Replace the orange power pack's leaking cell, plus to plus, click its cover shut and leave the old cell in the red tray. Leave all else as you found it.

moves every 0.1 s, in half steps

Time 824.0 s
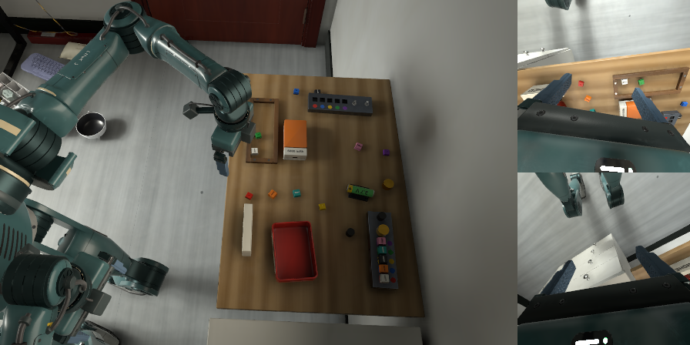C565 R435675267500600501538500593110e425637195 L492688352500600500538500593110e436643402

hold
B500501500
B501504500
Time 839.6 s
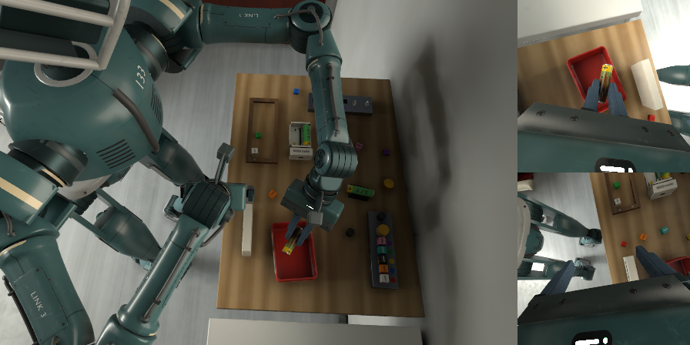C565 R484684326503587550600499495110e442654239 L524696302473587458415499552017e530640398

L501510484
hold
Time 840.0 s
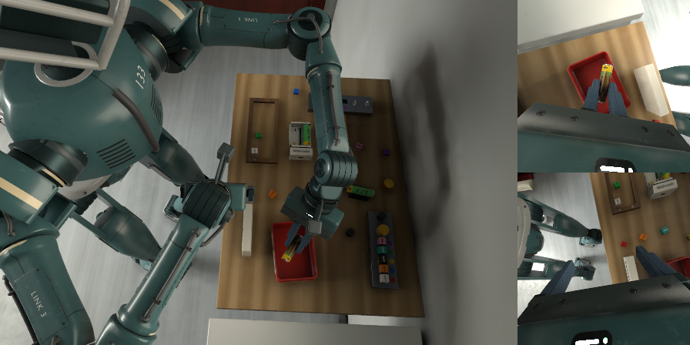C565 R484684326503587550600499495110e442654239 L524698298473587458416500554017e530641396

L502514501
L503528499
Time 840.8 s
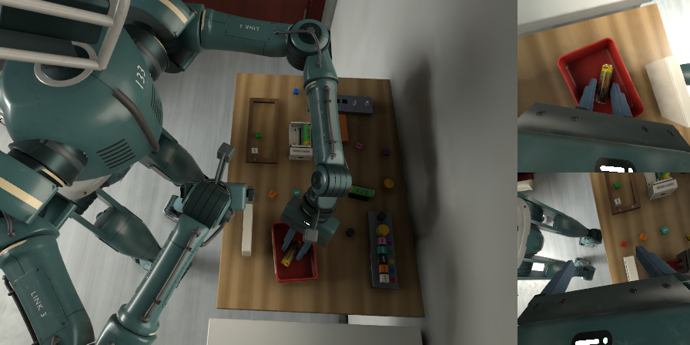C565 R484684326503587550600499495110e442654239 L524710298473587458416500554027e530648395

hold
L500500500
L500482500
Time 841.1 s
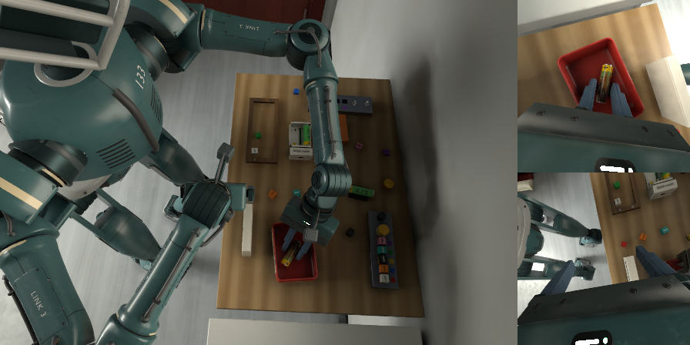C565 R484684326503587550600499495110e442654239 L524710298473587458416500554027e530648395

L502456501
L507426504501502498500e500460507
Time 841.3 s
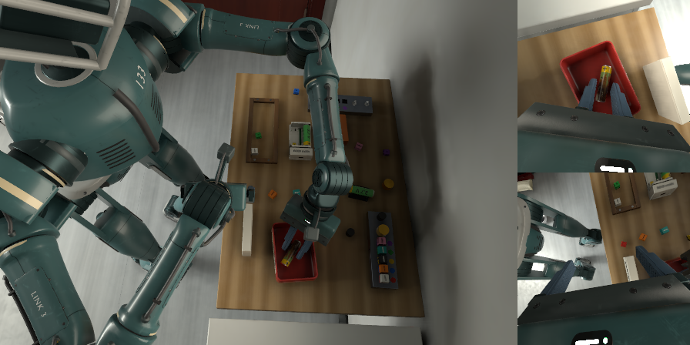C565 R484684326503587550600499495110e442654239 L525706298473587458416500554027e530646395

L515414514502510497497e499452509
L541438540504536490500
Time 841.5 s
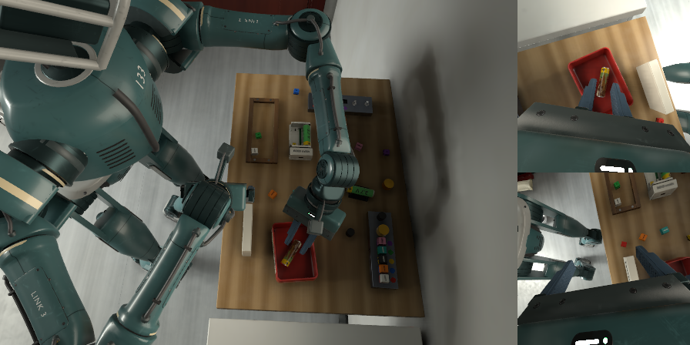C565 R484684326503587550600499495110e442654239 L525699299473587459416500555027e530641396

L570474566507562485500
L586498581508576484500
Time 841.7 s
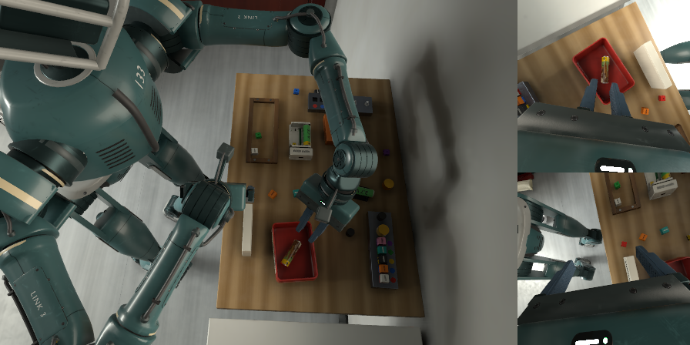C565 R484684326503587550600499495110e442654239 L531694304471589465426503567024e530640397

L589500583508578484500
L591502584509578482500e496492476
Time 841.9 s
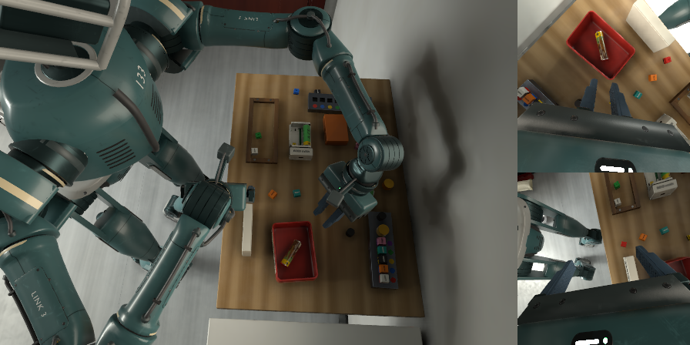C565 R484684326503587550600499495110e442654239 L542693315468592479454504589024e530641396

L592504582508578479500e496488476
L592512580507576481500e495496478
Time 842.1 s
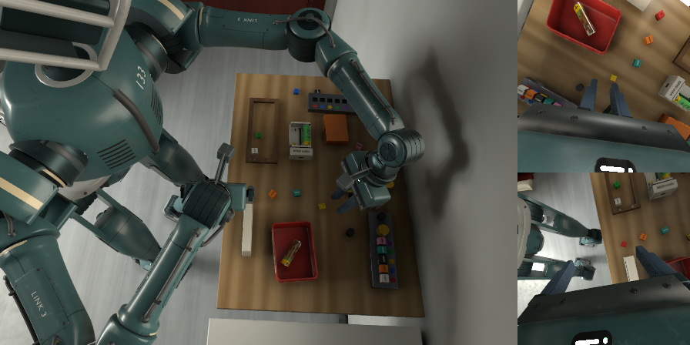C565 R484684326503587550600499495110e442654239 L549693321469594488474503596024e530639393

L586522576506572483500e496504483
L567532559504556486500e498508492
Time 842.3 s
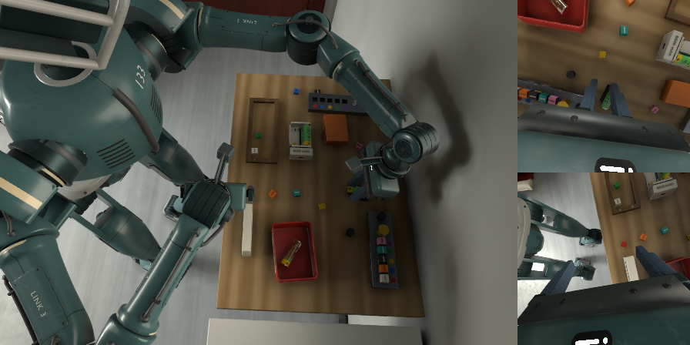C565 R484684326503587550600499495110e442654239 L561695332474597500507502600024e529640391

L546532539500538488500
L523522519500518493500
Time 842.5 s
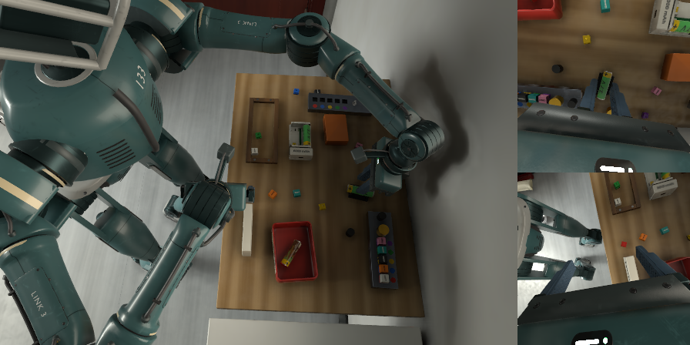C565 R484684326503587550600499495110e442654239 L566698336478598504522501598024e529641392

hold
hold
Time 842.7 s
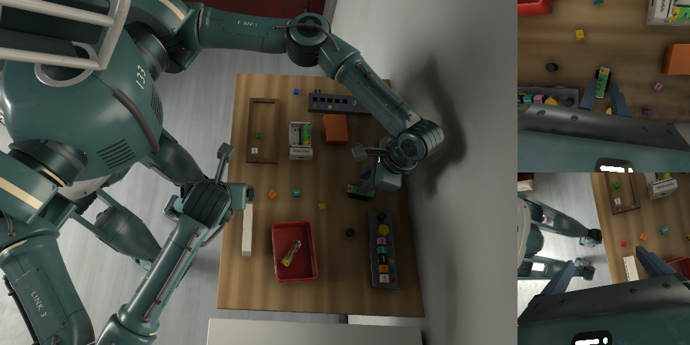C565 R484684326503587550600499495110e442654239 L567699337480598505524500597024e529641392

hold
L502516497
